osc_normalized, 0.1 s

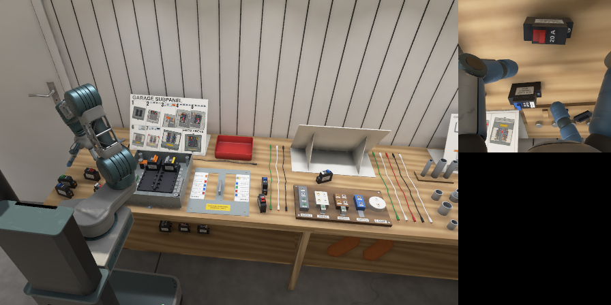R 463 196 917, 18 -7 -98, 77 63 9, 69, tips 0 -42 157, 124 0 138, 0 46 158, -124 0 138. Base. Camera -621 -589 1939, 76 9 -65, 13 -99 1

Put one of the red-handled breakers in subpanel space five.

[-0.052, 0.025, -0.002, -0.069, 0.022, 0.193, 0.30, 0.000, 0.000, 0.000, -0.006, 0.000, 0.002, 0.000, -0.017, -0.003, 0.000, 0.000, 0.000, 0.000, 0.000, 0.000]
